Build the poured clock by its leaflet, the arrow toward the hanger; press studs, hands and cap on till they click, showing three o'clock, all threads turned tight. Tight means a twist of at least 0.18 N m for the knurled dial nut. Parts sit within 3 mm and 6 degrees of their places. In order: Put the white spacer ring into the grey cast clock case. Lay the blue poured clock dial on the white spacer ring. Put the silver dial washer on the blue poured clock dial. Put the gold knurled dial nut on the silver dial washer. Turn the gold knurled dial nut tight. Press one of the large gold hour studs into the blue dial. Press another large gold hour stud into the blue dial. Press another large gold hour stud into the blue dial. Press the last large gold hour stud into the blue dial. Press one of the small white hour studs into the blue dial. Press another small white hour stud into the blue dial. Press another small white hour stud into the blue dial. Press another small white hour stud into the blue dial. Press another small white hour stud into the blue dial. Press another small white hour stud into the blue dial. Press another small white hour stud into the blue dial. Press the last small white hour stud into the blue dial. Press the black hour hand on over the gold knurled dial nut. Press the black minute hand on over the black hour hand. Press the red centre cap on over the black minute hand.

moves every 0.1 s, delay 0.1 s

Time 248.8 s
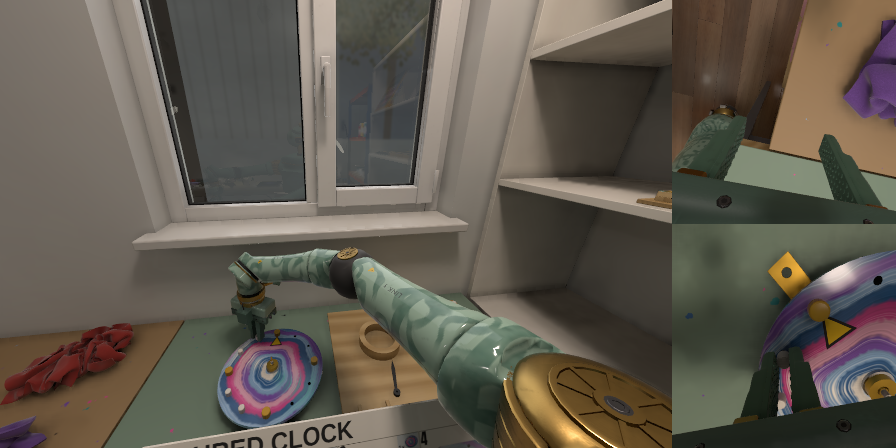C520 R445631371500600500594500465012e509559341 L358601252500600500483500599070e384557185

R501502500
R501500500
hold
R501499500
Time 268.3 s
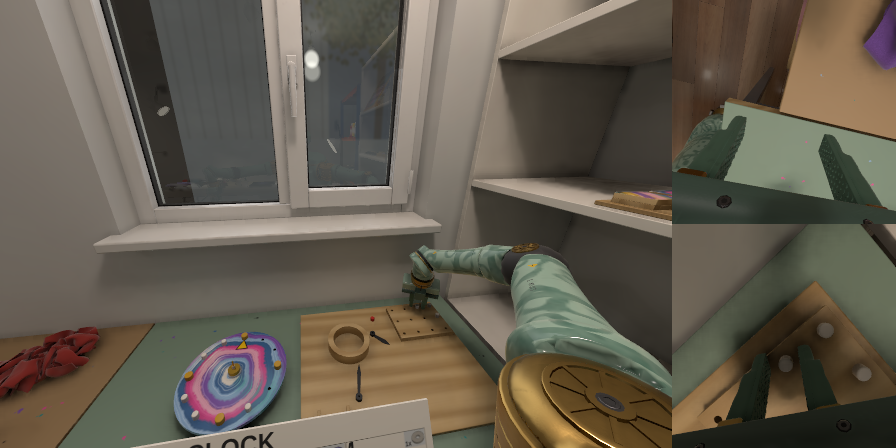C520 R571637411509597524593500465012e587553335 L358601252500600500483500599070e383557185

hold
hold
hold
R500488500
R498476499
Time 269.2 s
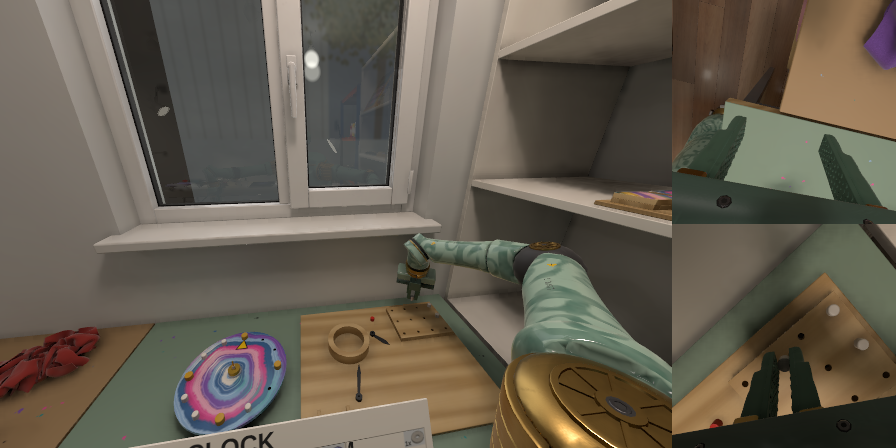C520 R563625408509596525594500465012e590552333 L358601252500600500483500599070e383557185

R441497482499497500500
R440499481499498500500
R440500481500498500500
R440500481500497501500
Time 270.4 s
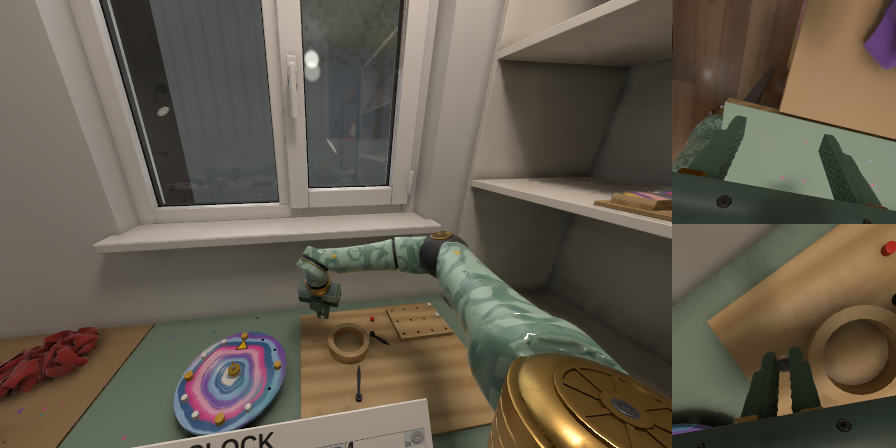C520 R484624384506597525597500477012e548553349 L358601252500600500483500599070e384557185

R441500480500497500500
R442501481500497501500
R445503482500498501500
R451505484
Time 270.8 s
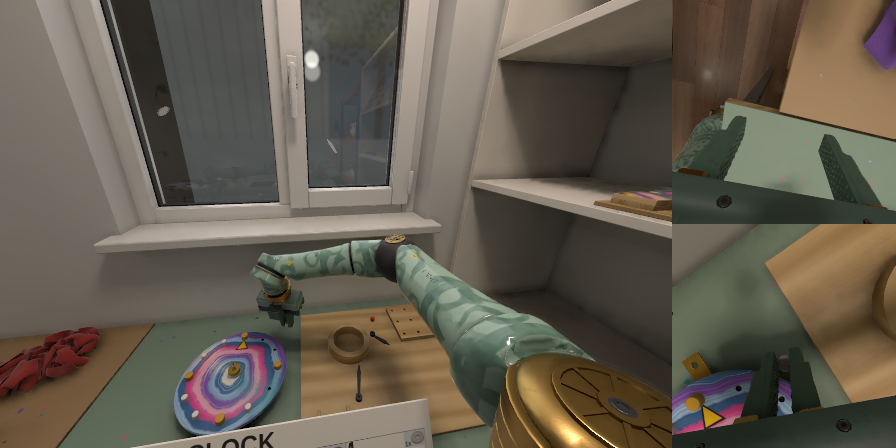C520 R462624377506597525598499480012e531555348 L358601252500600500483500599070e384557185

R463505488501499501500
R476504492
R489502496
R497500499
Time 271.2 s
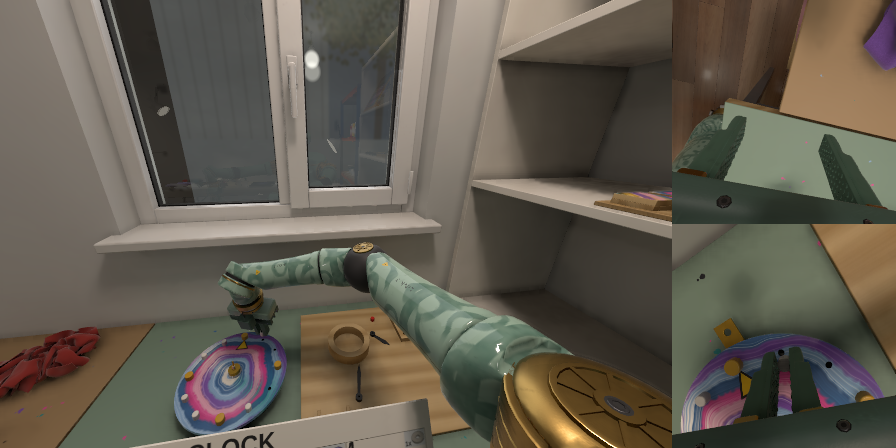C520 R448626372505597525598500481012e515557344 L358601252500600500483500599070e384557185

hold
hold
R501505503
R500510505
R500511504
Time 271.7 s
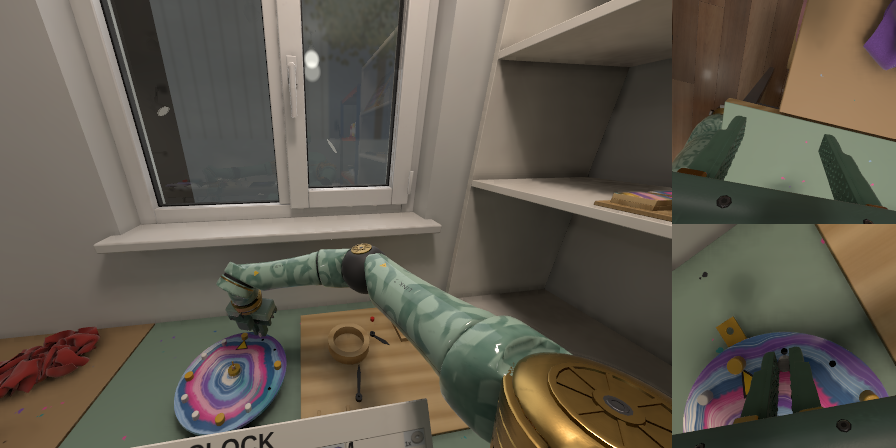C520 R448628373505597525598500481012e514559344 L358601252500600500483500599070e384557185

R500508501
R501506499
R500504499
R500502500
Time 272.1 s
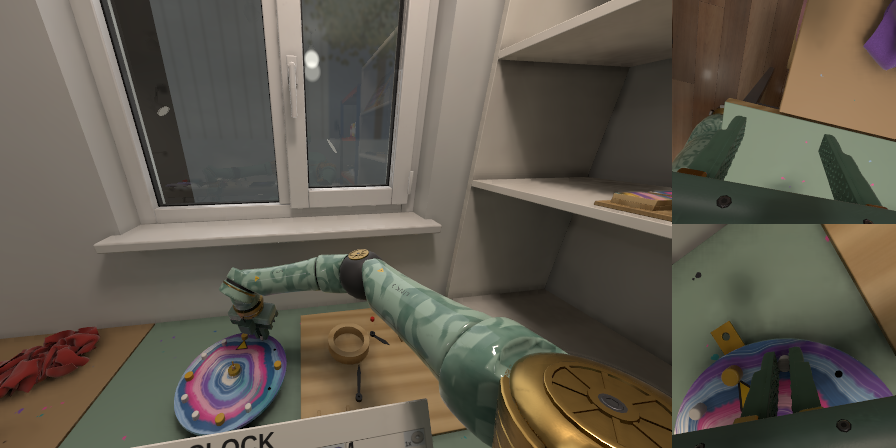C520 R447632373505597525598500481012e513561343 L358601252500600500483500599070e384557185

hold
hold
R501503500
R501506500
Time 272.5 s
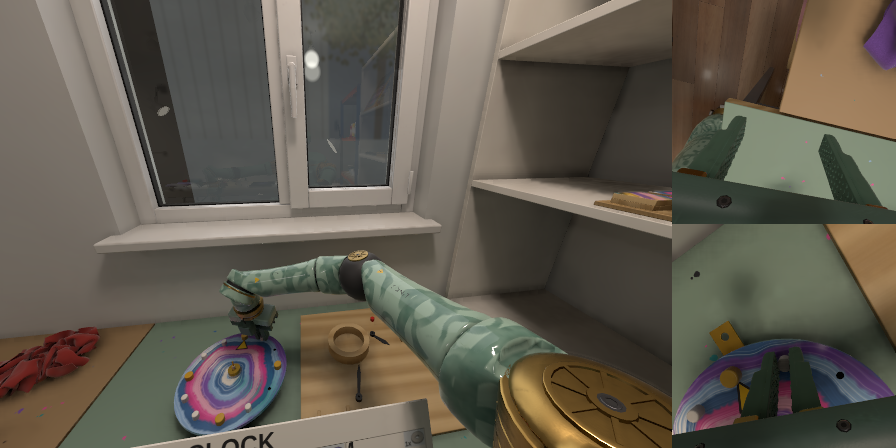C520 R447633374504597525598500481012e513561343 L358601252500600500483500599070e384557185

R500508500
R501511500
R501511500
R501509500
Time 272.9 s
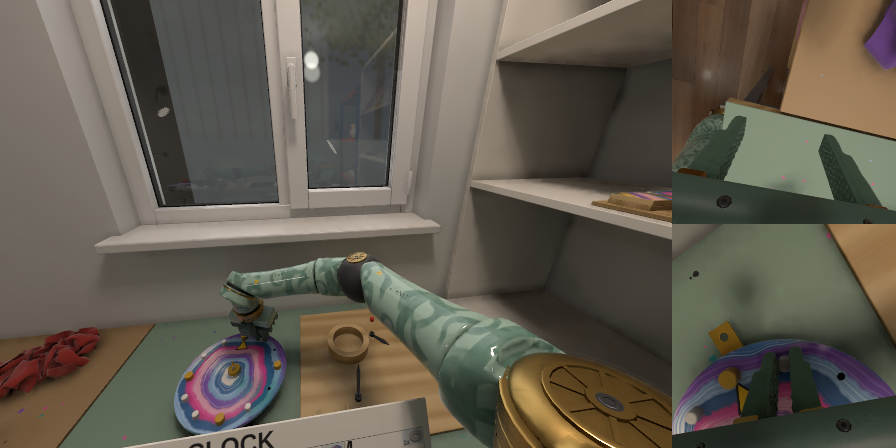C520 R447633374504596526598501481012e513562343 L358601252500600500483500599070e383557186

R501505500
R501502500
hold
hold
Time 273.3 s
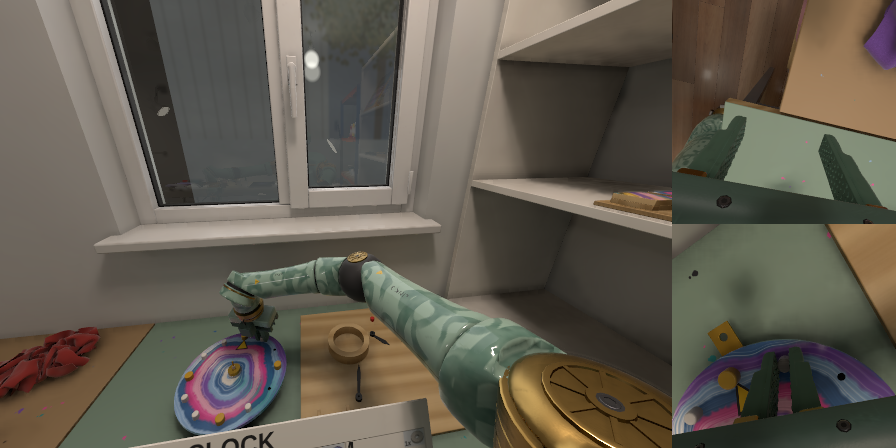C520 R447633374504597525598500481012e513561343 L358601252500600500483500599070e383557185

R500500500
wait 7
R500499500500500500513
hold
hold
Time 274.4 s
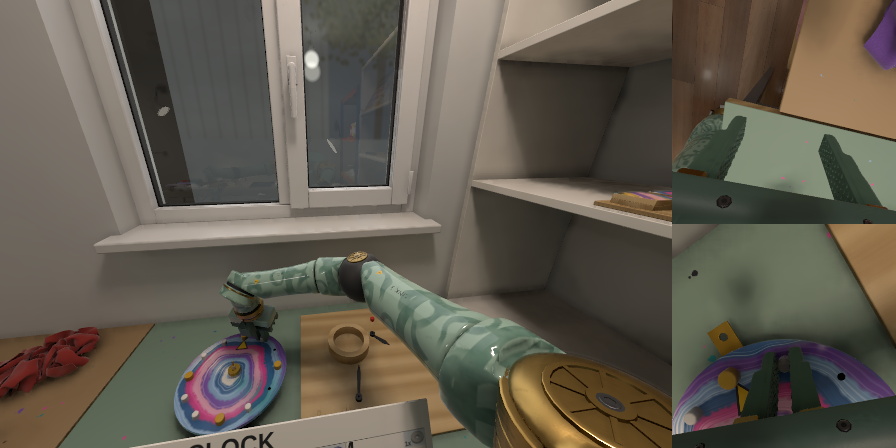C520 R447633373505597525598500481016e513561343 L358601252500600500483500599070e384557185

R501500499
hold
R501494500
R501484500
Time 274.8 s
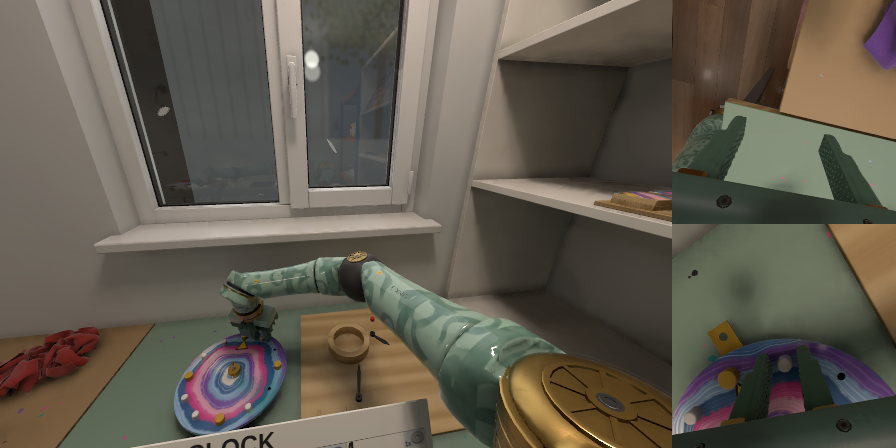C520 R447633373505597525598500481025e513561343 L358601252500600500483500599070e384557185

R512478502
R528479505498500500500
R544486508497500500500
R554493510496500500500
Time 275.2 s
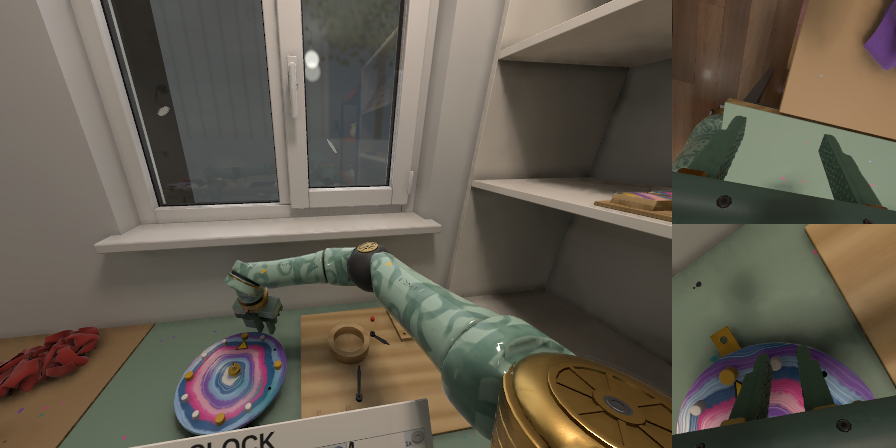C520 R455625375504597524598500481025e525556347 L358601252500600500483500599070e384557185

R560498511496500500500
R561500511496500501500
R561500511496500501500
R561500511496500500500
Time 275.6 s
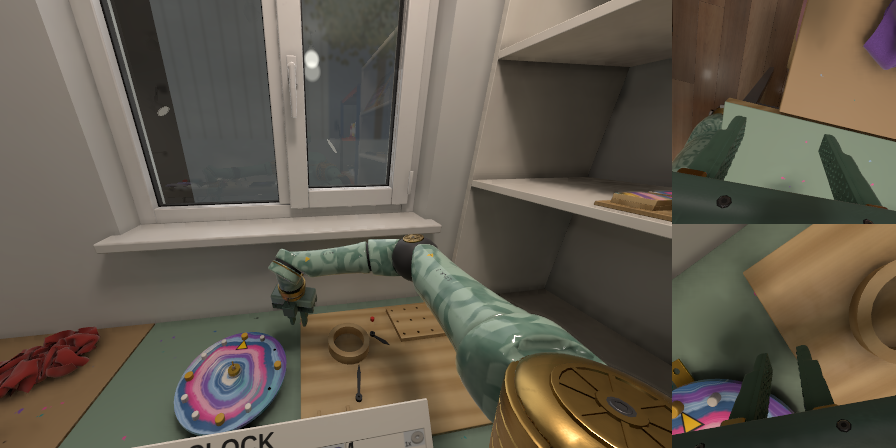C520 R476624379503598520598500481025e543555349 L358601252500600500483500599070e384557185

R560500511497500500500
R560500511497500500500
R560499511496500500500
R560499511496501500503
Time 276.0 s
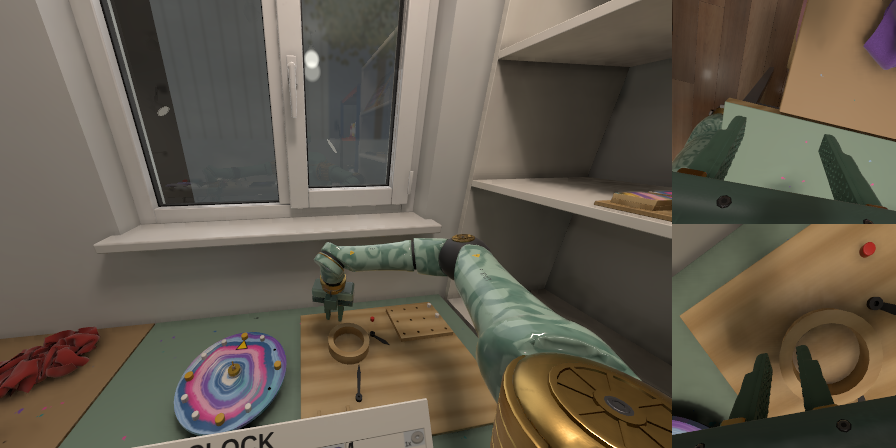C520 R502624384502599515598500481025e565554346 L358601252500600500483500599070e384557185

R560499511497501500500
R560499511497500500500
R560499511496500500500
R560500511496500500500
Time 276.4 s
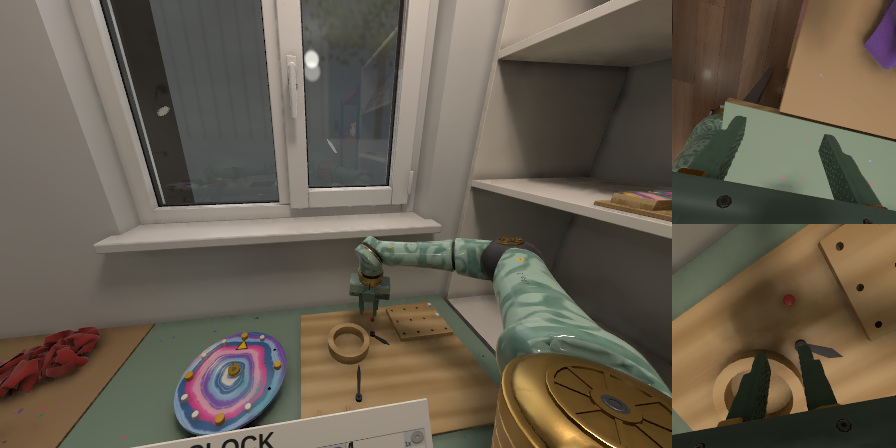C520 R527624389502600510598500481028e581552339 L358601252500600500483500599070e383557185

R560500511497500500500
R560499511497500500500
R560499510497500500500
R560501510497500500500
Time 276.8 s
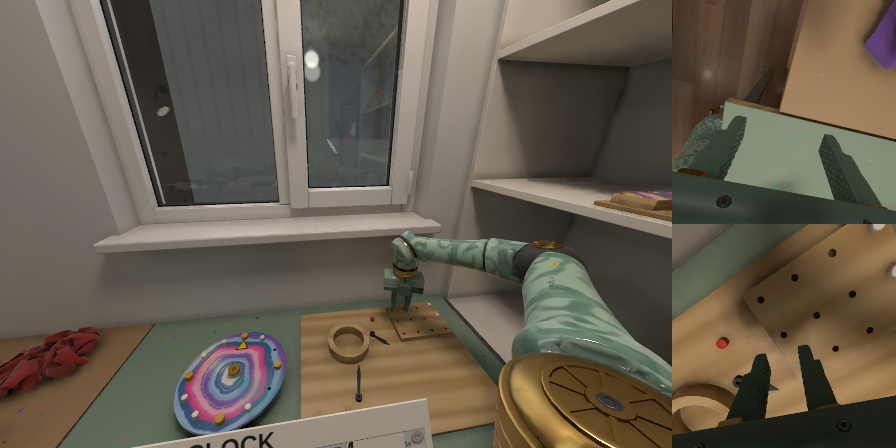C520 R556624394501600503598500481028e592550331 L358601252500600500483500599070e383557185

R556507510497500500500
R550513509
R539515508
R527513505
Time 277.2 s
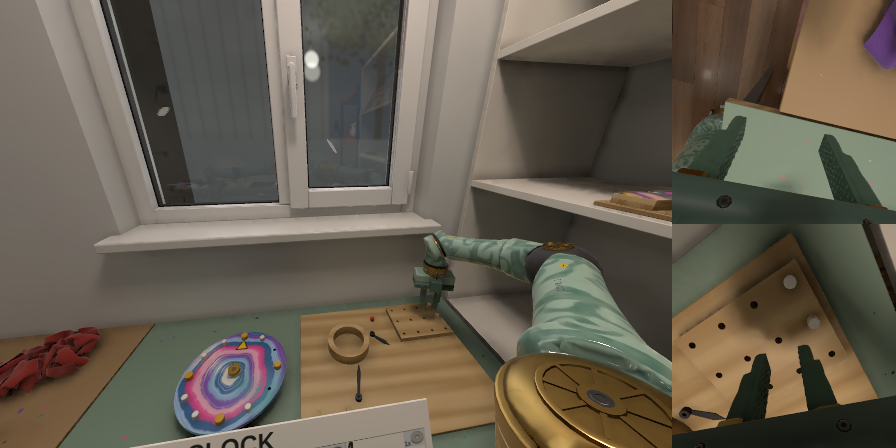C520 R576627398500600500598500481028e593551330 L358601252500600500483500599070e383557185

R514509503
R505504501
hold
hold
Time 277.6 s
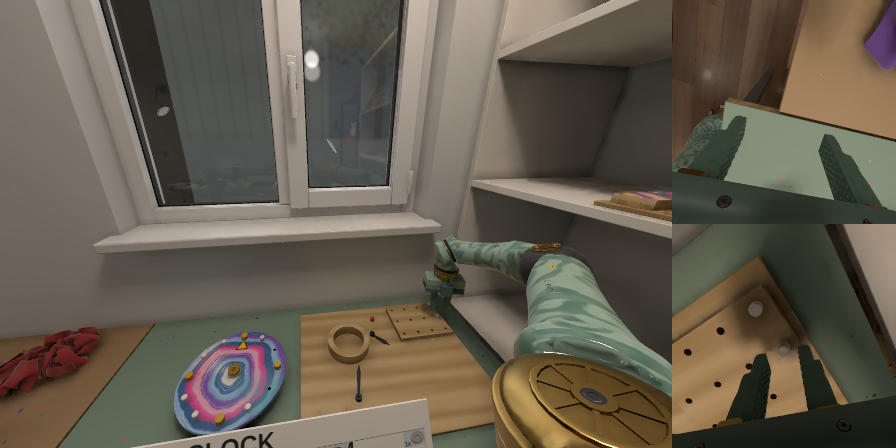C520 R584632399500600500598500481028e592552331 L358601252500600500483500599070e383557185

hold
hold
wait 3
R499506499
R499512499
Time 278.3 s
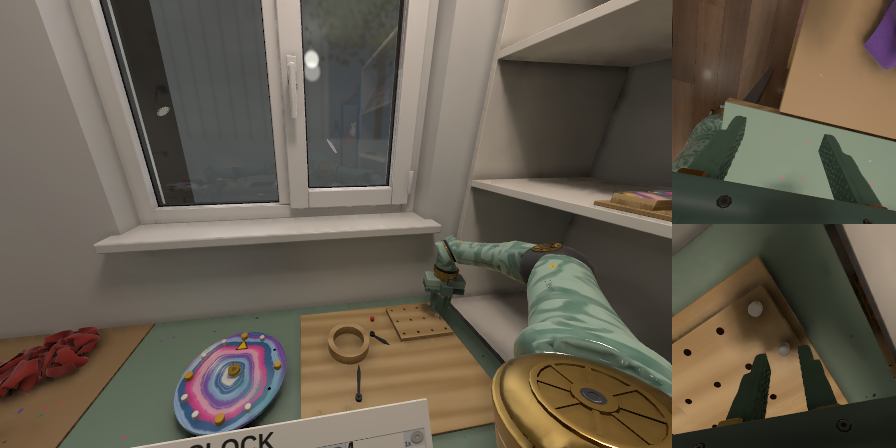C520 R584632399500600500598500481028e592552331 L358601252500600500483500599070e383557185

R500514499
R500512500
R500507500
hold
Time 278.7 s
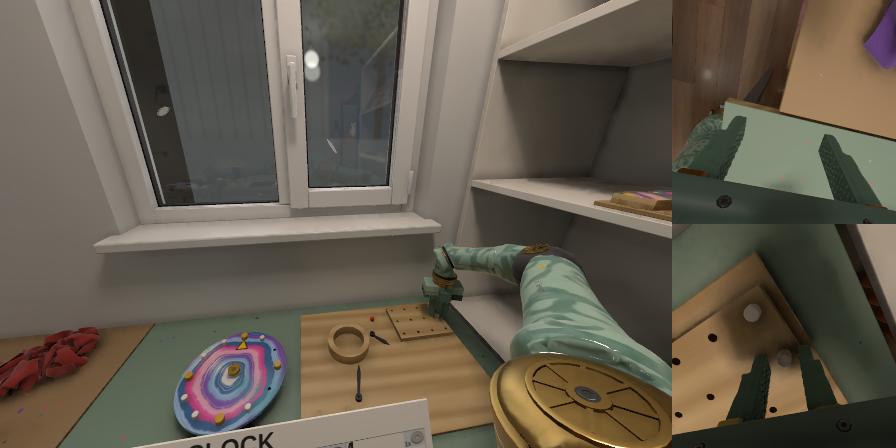C520 R583638399500600500598500481028e589553333 L358601252500600500483500599070e383557185

hold
R500500499500500500479
hold
hold
R500499500
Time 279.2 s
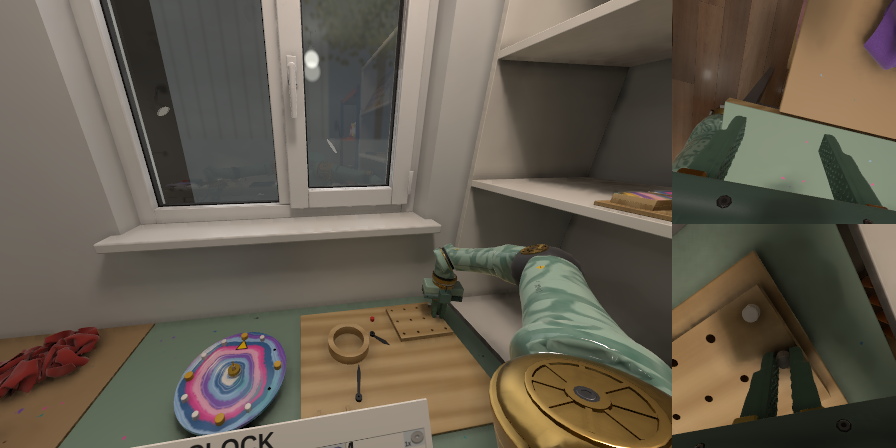C520 R583638399500600500598500481012e589553333 L358601252500600500483500599070e383557185

hold
hold
hold
R500489500
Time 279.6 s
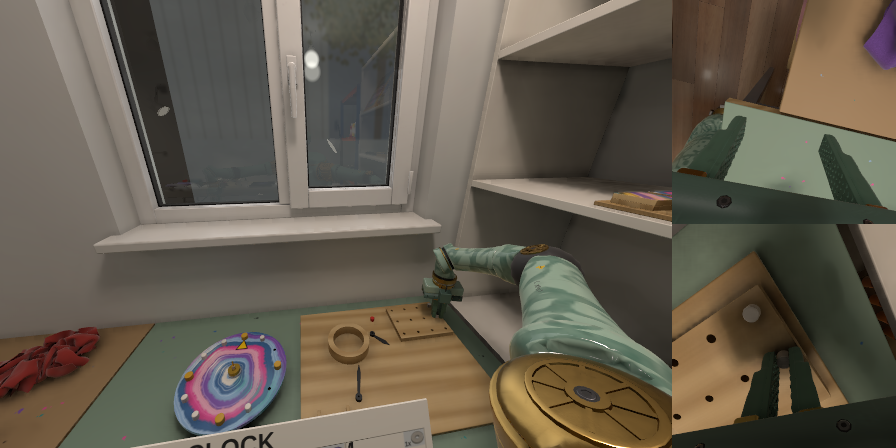C520 R583638399500600500598500481011e589553333 L358601252500600500483500599070e383557185

R498478499
R488471494
R476472487
R462479480
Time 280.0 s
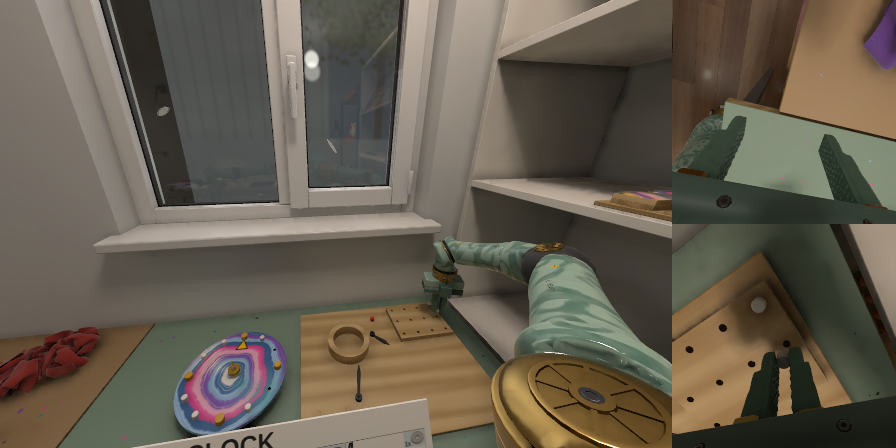C520 R581630398500600500598500481012e593551330 L358601252500600500483500599070e383557185

R451488476499500501500
R446496474
R445499472
R445500472
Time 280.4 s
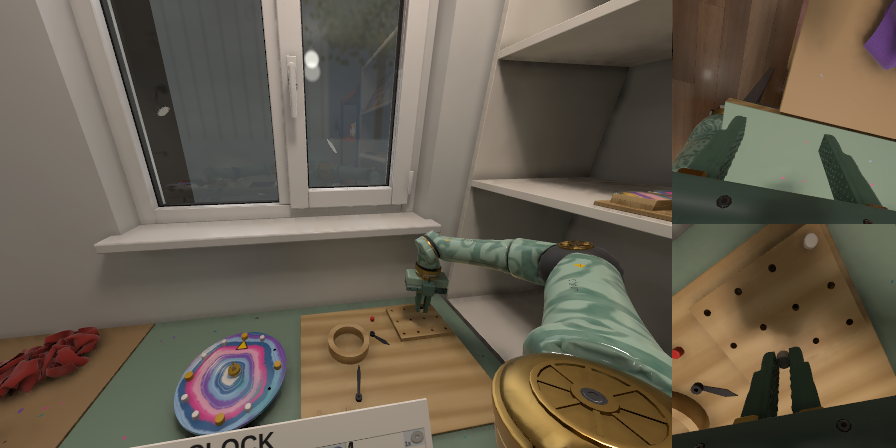C520 R560624388501600500598499481012e596549328 L358601252500600500483500599070e384557185

R444501472
R444501472499500501500
R445500472
R446500473
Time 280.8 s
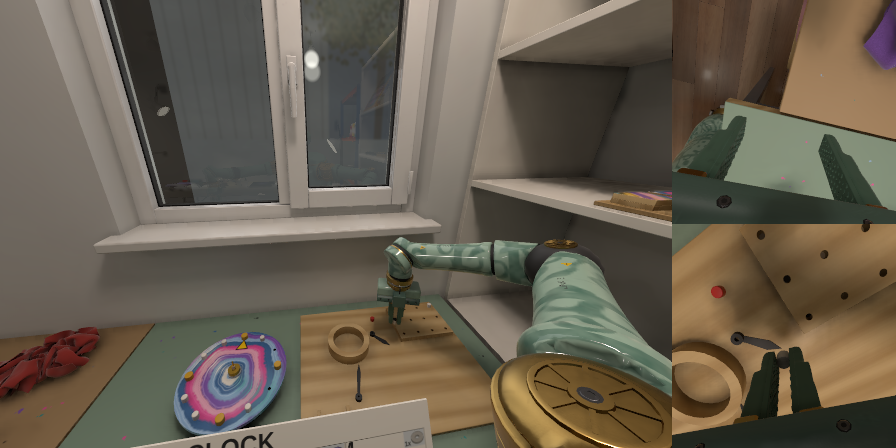C520 R539624377501600500598499481012e592550331 L358601252500600500483500599070e384557185

R446500473
R446501472e471505519
R446500472e466505519
R446498474
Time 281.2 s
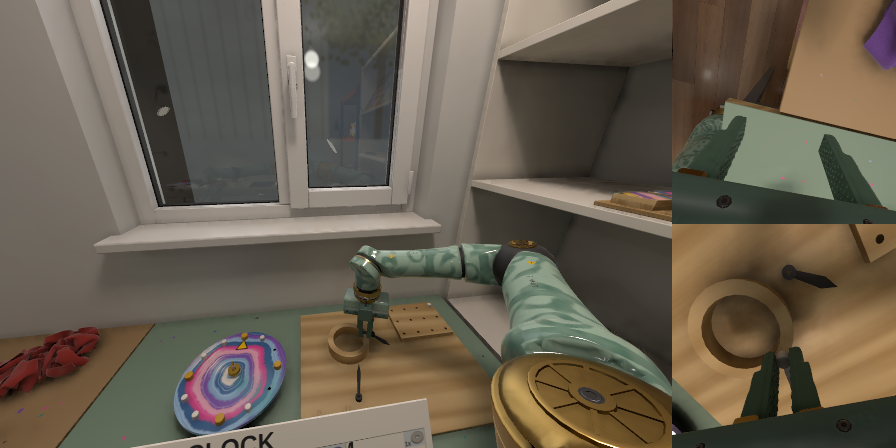C520 R513624364501600500598499481012e578553340 L358601252500600500483500599070e383557185

R447500472
R447500473499500501500
R447500473
R447500473
